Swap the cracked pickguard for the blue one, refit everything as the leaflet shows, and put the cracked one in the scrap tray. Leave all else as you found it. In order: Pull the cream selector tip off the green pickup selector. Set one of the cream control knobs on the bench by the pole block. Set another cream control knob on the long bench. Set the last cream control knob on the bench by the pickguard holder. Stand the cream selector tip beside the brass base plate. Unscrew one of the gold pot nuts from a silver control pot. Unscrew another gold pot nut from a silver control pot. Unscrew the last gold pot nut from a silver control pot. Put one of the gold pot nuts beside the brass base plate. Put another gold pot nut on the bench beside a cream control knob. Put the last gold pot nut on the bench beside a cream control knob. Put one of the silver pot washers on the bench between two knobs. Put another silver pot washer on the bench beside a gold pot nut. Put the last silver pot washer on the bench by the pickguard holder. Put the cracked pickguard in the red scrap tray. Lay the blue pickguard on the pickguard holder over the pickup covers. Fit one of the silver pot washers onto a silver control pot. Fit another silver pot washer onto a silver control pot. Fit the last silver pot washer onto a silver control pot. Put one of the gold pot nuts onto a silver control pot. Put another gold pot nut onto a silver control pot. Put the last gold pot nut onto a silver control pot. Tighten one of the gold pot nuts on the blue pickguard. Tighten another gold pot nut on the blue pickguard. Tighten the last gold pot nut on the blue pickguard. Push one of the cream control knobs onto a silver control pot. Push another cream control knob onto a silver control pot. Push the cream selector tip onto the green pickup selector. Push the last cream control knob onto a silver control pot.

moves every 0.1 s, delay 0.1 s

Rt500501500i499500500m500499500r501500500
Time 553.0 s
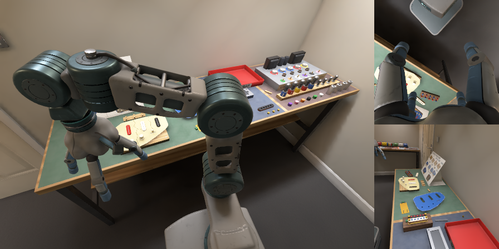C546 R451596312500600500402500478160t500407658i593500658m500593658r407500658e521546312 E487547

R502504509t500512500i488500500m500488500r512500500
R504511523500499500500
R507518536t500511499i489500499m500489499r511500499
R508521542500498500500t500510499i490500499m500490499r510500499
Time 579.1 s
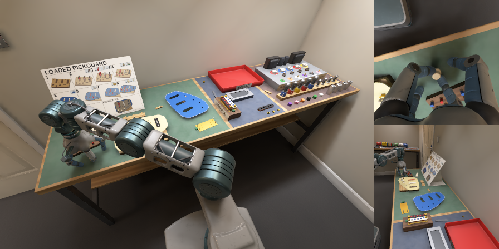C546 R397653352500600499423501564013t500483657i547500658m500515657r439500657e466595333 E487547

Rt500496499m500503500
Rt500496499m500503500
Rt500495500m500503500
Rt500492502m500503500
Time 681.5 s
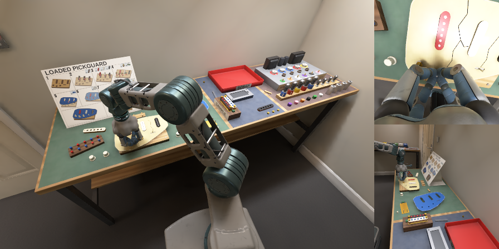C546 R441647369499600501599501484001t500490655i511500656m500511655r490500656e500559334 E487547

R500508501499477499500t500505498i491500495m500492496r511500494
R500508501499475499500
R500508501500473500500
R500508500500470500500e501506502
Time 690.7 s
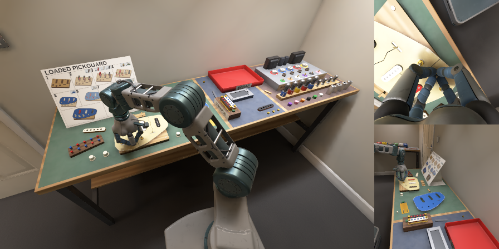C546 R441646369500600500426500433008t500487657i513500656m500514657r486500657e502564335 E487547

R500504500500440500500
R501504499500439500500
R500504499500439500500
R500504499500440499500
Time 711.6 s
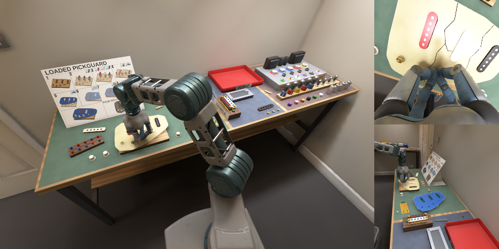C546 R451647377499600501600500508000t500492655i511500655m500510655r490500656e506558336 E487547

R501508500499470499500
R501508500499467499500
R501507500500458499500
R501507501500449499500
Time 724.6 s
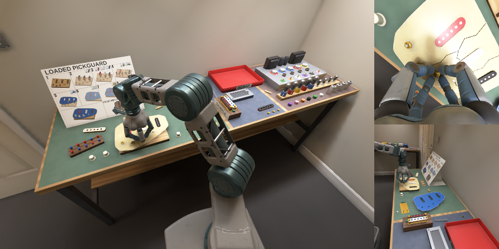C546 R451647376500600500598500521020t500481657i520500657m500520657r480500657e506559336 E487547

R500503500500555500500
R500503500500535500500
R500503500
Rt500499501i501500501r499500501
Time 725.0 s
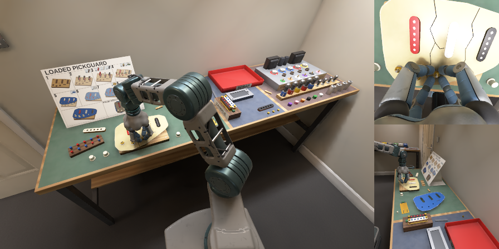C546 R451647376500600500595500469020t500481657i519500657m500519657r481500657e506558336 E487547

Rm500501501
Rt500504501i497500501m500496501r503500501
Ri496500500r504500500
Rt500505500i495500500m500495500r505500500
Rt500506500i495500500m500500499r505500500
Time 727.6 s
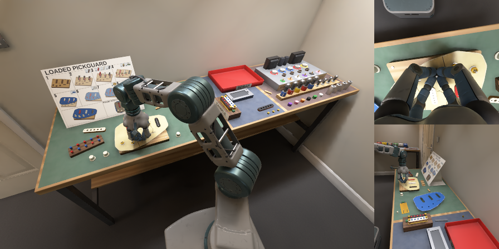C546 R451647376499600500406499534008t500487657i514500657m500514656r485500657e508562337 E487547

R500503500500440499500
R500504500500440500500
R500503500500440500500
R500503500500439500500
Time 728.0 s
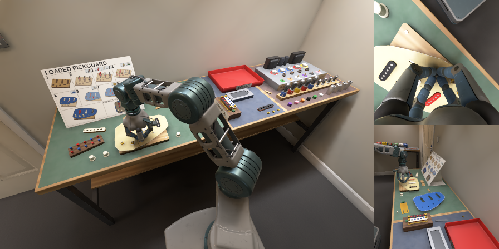C546 R451647377499600500414500449008t500487657i514500657m500514656r486500657e508562337 E487547

R500504500500439499500e500507501
R500504499500440500500
R500503499500440500500t500502499i493499497m499494497r507499496
R500504499500440500500
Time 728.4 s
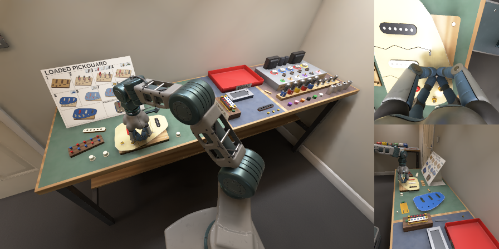C546 R451647377500600500485500401008t500487657i514500657m500514656r486500657e509564337 E487547

R500504499500440500500
R500503500500443500500i493499497r507499497
R500504500500464499500
R500504499500486500500t500503499i493499496r507499497
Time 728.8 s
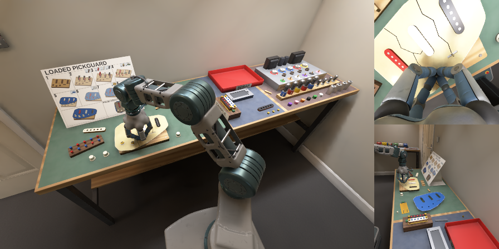C546 R451647377500600500562500421008t500486657i514500657m500513656r486500656e509564337 E487547

R500504499500497500500i493499497r507499497
Ri493499497r507499497
Ri493498497r507498497
R501503500500503500500i495499497m500496498r505499498
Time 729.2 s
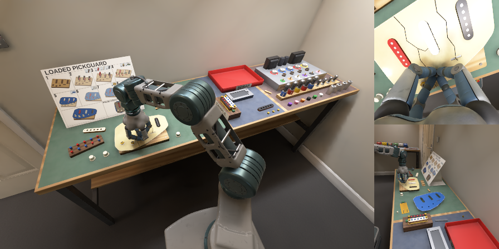C546 R451647376500600500565500424008t500486657i514500657m500513656r486500656e509564337 E487547

R501501500500523500500t500501499i498500499m500499499r502500499
R500500500499546499500t500499500i501500500m500501500r499500500
R500500500499557499500t500496500i503500500m500504500r497500500e499502501
R500500500500558500500t500496500i504500500r497500500
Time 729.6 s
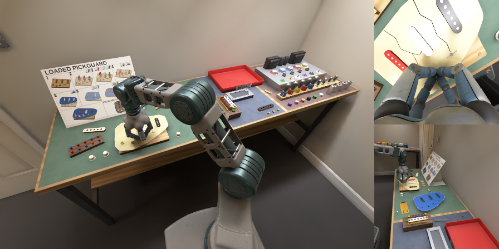C546 R451646376500600500525500403010t500485657i515500657m500514656r485500657e509564337 E487547

R501500500501559500500r497500500
R500500500500559500500t500498500
R500500499500559500500i502500500m500502501r498500500
R500500500500559500500
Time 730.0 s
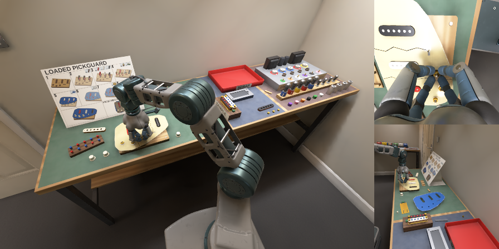C546 R451646376500600500441500419017t500481657i518500657m500517656r482500657e509562337 E487547

R499500500500558500500t500499501
R500500501500558500500m500502501r499500501e500499500
R501500500500559500500
R500500500500559500500
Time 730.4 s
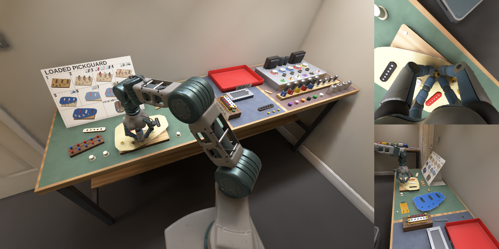C546 R451647376500600500400500494020t500480658i520500657m500519657r480500657e508562337 E487547

R499500500500558501500
R500500500500559501500
R501499499499559500500e500501501
R500500500499559500500
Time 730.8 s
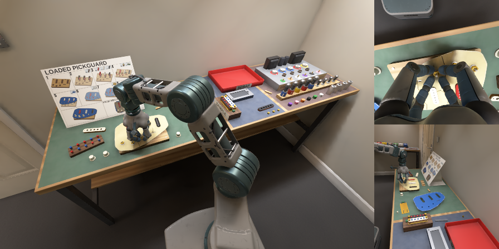C546 R451646376500600500432500574020t500480658i520500657m500520657r480500658e507561337 E487547

R501500501500559500500
R500500500500558500500
R500500500500558500500
R500500500500559500500
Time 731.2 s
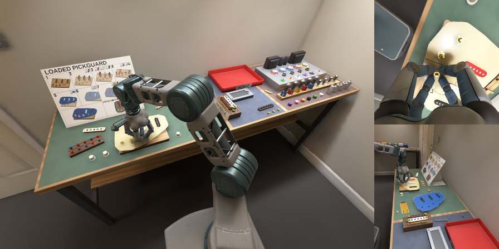C546 R451646376500600500514500599020t500480658i520500657m500520657r480500658e507560336 E487547

R500500500500559500500
R500500500500559500500e500499500
R500500500500558500500
R501500500500558500500
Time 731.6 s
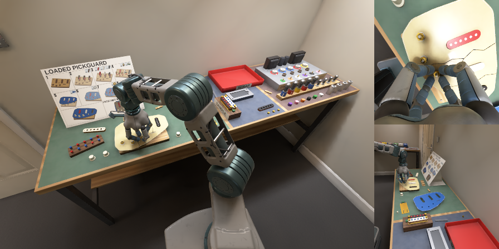C546 R451646376500600500585500552020t500480658i520500657m500520657r480500658e506559336 E487547

R500502499500559500500
R500503500500555500500
R500503500500534500500
R500503500500512500500t500499500
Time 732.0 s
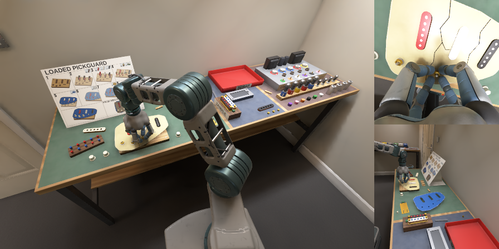C546 R451647376500600500597500474020t500481657i520500657m500520657r481500657e505558336 E487547

Rr499500500
hold
Rt500504500i496500500m500496500r504500500
hold
Rt500504500
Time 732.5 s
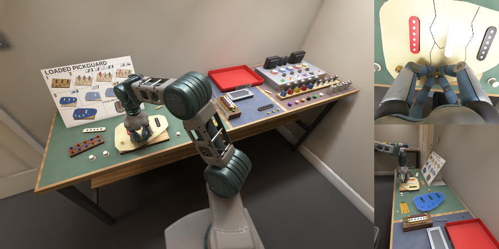C546 R451647376499600500595501469017t500482657i518500657m500518657r482500657e506557336 E487547

Rt500504500i496500500m500502500r505500500
Rt500505500i501500500
Rt500501499i498500499m500498499r502500499
R501503500500500499500t500503497i493500496m500492497r506500496
R501503500t500504497i490500495m500489496r508500495
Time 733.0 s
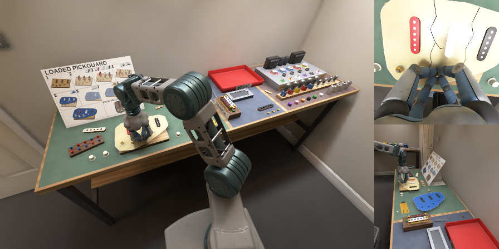C546 R451647376499600500595501469012t500486657i517500657m500517657r485500657e505557336 E487547

R501502500500495499500m500492497
R500502500500475500500e503504502
R500502500500453500500m500494497
R501502500500442500500
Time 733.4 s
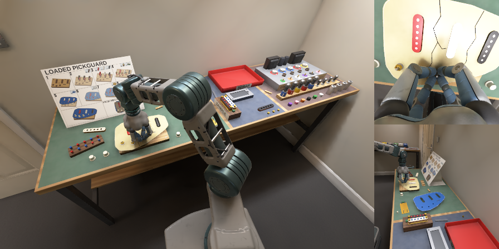C546 R451647376500600500600500493009t500486656i515500656m500514656r486500656e506559336 E487547

R500502501500440500500i492500497
R500502501500440500500
R500502500500440500500
R500502500500440500500
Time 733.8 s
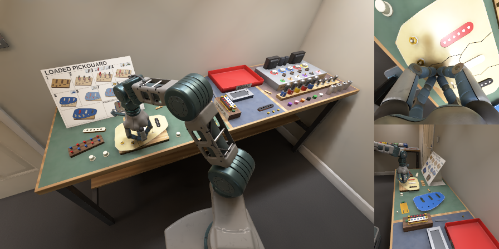C546 R451647376500600500569500572009t500486657i515500657m500514656r486500657e507559336 E487547

R500502500500440500500
R500502500500440499500e502506501
R500502500500439499500
R500502500500439500500
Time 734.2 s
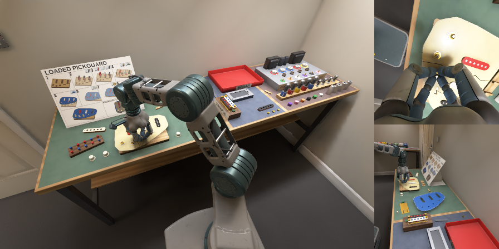C546 R451647376500600500488500599009t500486657i515500657m500514656r486500656e507561337 E487547

R500502500500440500500
R500502500500440500500
R500502500500440499500
R500502500500440499500
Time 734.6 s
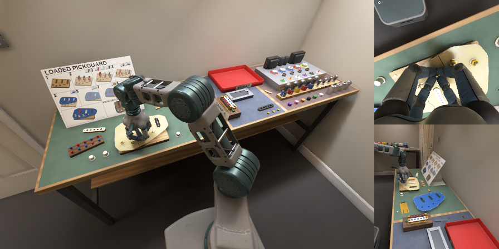C546 R451647377499600500416499554009t500486657i515500657m500514656r486500656e508561337 E487547

R500502499500440499500e501506501
R500502499500440500500
R500502500500440500500i492499496r507499497
R500503500500439500500i492499496r507499497
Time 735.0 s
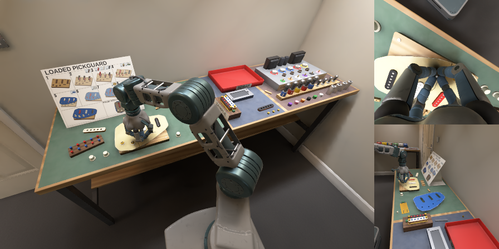C546 R451647376499600500405500469009t500486657i515500657m500514656r486500657e508563337 E487547

R500502500500439499500i492499496r507499497
R501502499500440499500i493499496m500493497r508499496
R500502499500440500500i492499496r508499496
R500502500500440500500i493498496r508498496
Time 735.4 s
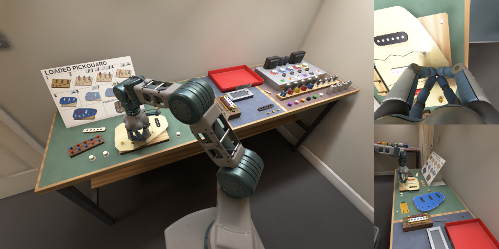C546 R451647376500600500464500407009t500486657i515500656m500514656r486500657e509563337 E487547

R500502500500440500500i493498496r507498496e502504500
R500502500500440500500i493498497r507498497
R501502500500444500500i492498496r507498497
R500502500500464500500i492498497r507498497
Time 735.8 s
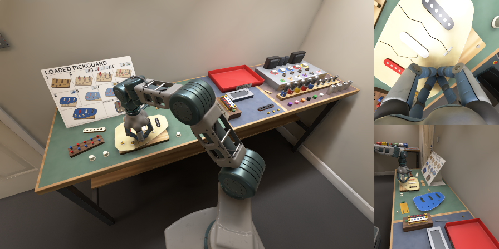C546 R451647376500600500549500413009t500486657i515500656m500514656r486500657e509564337 E487547

Ri492498497r507498497
R501502500500497500500i492498497r507498497
Ri492498496r507498497
R500500500500500500500i492498496r507498496
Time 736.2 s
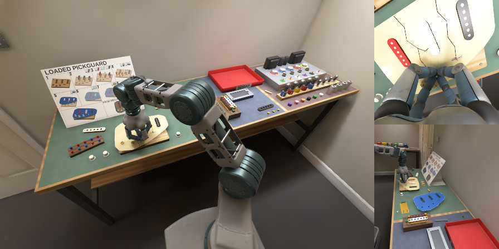C546 R451647376500600500566500425009t500486657i515500657m500514656r486500657e509564337 E487547

Ri492498496r507498496
Ri492498496r507498496
Ri492498496r507498497
Ri493498497m500495498r506498498
R500501500t500501499i497499499m500498499r502499499
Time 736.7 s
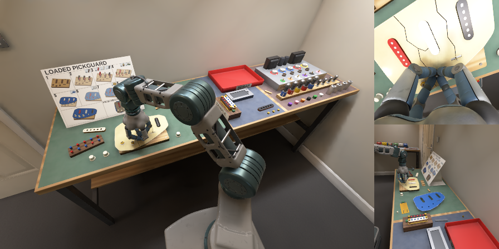C546 R451647376500600500566500425009t500486656i515500657m500514656r486500657e509564337 E487547

R501502500500499500500t500499500i501500500m500501500r499500500
Rt500497500i503500500m500503500r497500500
Rt500495500i505500500m500505500r495500500
Rt500491500i509500500m500509500r491500500
Rt500492501i510500501m500507501r490500501
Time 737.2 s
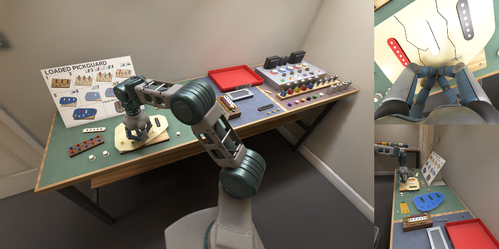C546 R451647376500600500566500425016t500482656i518500656m500518656r483500657e509564337 E487547

Ri510500501m500506501r490500501
Rt500497501i508500501m500504501r493500501
Rr495500501
R500500500t500498501m500503501
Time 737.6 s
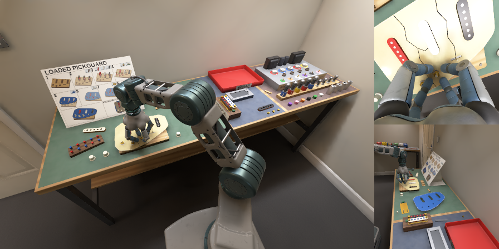C546 R451647376500600500566500425029t500476657i527500657m500524657r473500657e509564337 E487547

R500498500t500499500m500501500r499500500
R500497500t500503499i495500498m500495498r505500498
R500493500t500507497i490500496m500490496r511500496
R500489500i490500497
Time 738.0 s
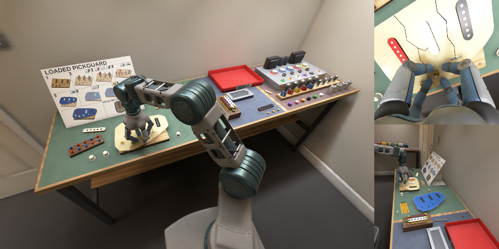C546 R451646376500600500566500425027t500477657i528500657m500523657r474500657e509563337 E487547

R499482500t500498501i502500501m500503501r497500501
R499478500t500495502i503500503r496500503
R500484500i503500503m500507503
R500493500
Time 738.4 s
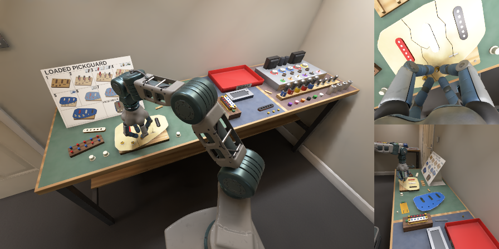C546 R451638376499600500566500425026t500477657i525500657m500522656r476500657e510561336 E487547

hold
hold
hold
Rt500493503i510500503m500507503r490500503
Rt500473507i532500507m500524506r468500507
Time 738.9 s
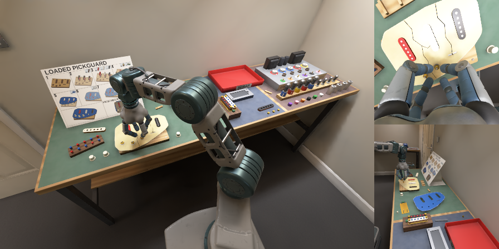C546 R451637376500600500566500425030t500476657i525500658m500524657r475500658e510561336 E487547

Rt500453506i574500496m500546506r426500496
Rt500445499i580500485m500549502r420500485
Rt500458494i561500481m500546495r439500481
Rt500476494i532500484m500531493r468500485
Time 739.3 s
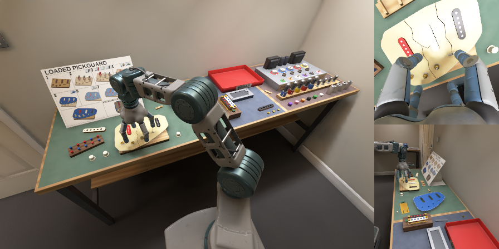C546 R451637376500600500566500425126t500424663i595500656m500569664r404500656e510561336 E487547

Rt500489496i516500490m500519494r484500490
Ri509500493m500509497r489500491
R501500500500501500500t500501499i509500493m500499499r491500492
R500494500501511500500t500512500m500489500r494500495
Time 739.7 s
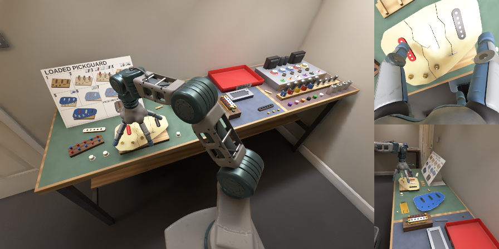C546 R451637376500600500566500425160t500407657i619500643m500593658r380500642e510561336 E487547

R500486500501523500500t500512500m500488500
R500483500501530500500t500511500m500489500
R500484500501531500500t500511500m500490500
R500486500501531500500t500511500m500489500
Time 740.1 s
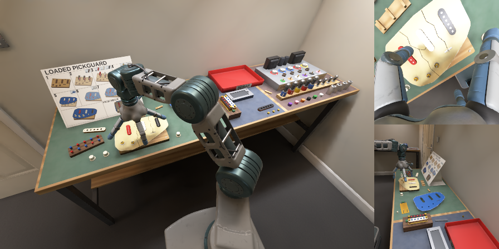C546 R451632376500600502536501407140t500421658i624500638m500580658r376500638e510559335 E487547

R500487500502531500500t500511500m500489500
R500494500502531501500t500511500m500490500
R500503500501531501500t500511500m500490500
R500509501501531501500t500511500m500489500e500505500
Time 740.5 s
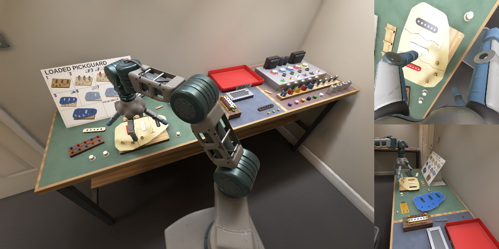C546 R451628376500600504490504401114t500435658i624500638m500568658r376500638e510558333 E487547

R500512501502531501500t500511500m500489500
R501512500502531501500t500512500m500489500
R500511500501530502500t500512498m500489500
R500511500501530502500t500512488m500488498
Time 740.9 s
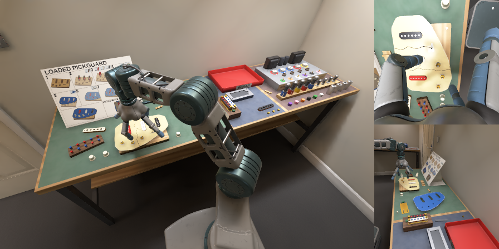C546 R451633377501600506445505416087t500449658i624500638m500555658r376500638e510560333 E487547

R500512500502531502500t500512479m500487489
R499513499502531502500t500513474m500488481
R500513499502531503500t500511481m500487472
R501513500501531503500t500510489m500489478e501506501
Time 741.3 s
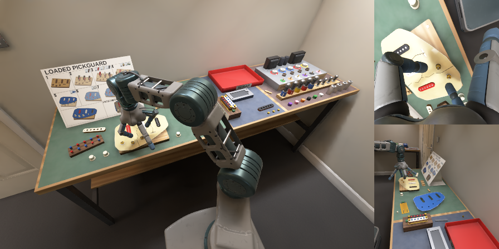C546 R451638377501600508413505450055t500466634i624500638m500540646r376500638e510560332 E487547

R501513500501531503500t500509496m500489486e501508501
R500515500502531503500t500506499m500490495
R499517500502530503500t500505500m500493498
R500512500501520502500t500505500m500494499
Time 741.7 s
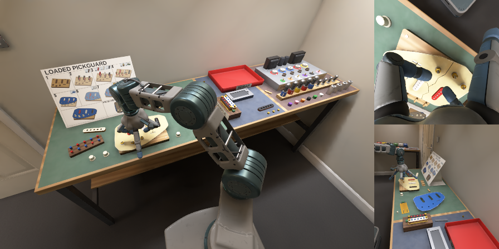C546 R451645377501599511400501496032t500476627i624500638m500527628r376500638e509563333 E487547

Rm500495500
Rt500503498m500495497r501500500
R500500500t500501500m500498500r500500499
Rt500503497i499500501m500495496r502500501
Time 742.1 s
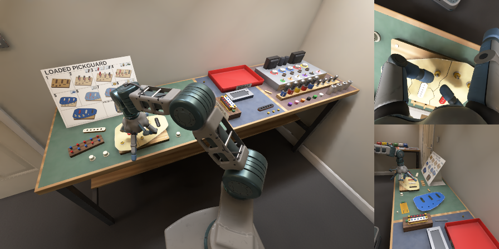C546 R451647377501599511400500508021t500480627i624500638m500521626r377500639e509564333 E487547

Rt500499501i500500499m500499501r499500499
Rt500499501r500500501
Ri501500499r499500499
hold
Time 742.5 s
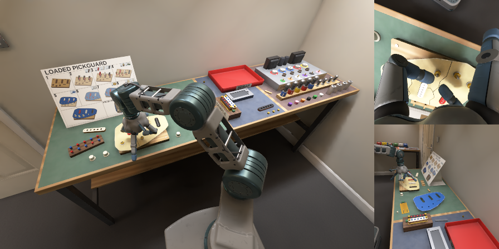C546 R451647377501599511400500507020t500480627i623500638m500519626r376500638e509564333 E487547

hold
R500502500500507500500
R500504500500514500500
R500505500500517500500
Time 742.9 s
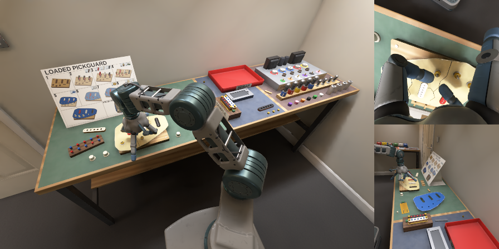C546 R451648377502599511401500514020t500480627i624500638m500519627r376500638e508564333 E487547

R500504500500517501500
R500504500500517501500
R500504500500516500500
R500505500500514500500
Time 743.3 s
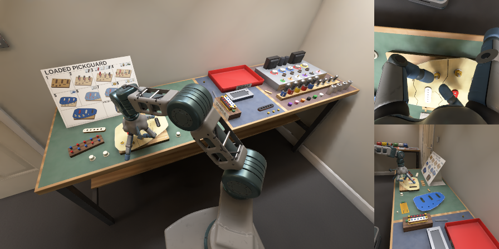C546 R451650377504599510408500539020t500480627i624500638m500519627r376500638e506565333 E487547

R500506500500512500500
R500507500500508500500
R499507500
R500504500
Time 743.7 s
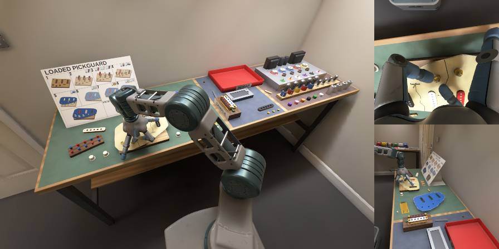C546 R451652377506599509415500553020t500480627i624500638m500519627r376500638e505567334 E487547

hold
hold
R500500500
Rt500505500m500495500
hold
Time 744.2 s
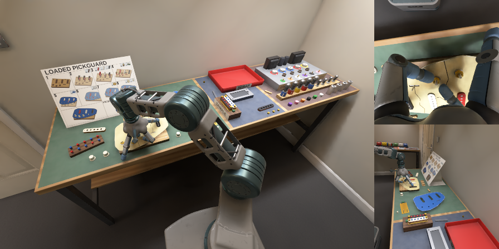C546 R451653377505599509415500553019t500481627i624500638m500519627r376500638e505567334 E487547

Rt500505500
Rt500505500m500495500
Rt500505500m500495500
Rt500505500
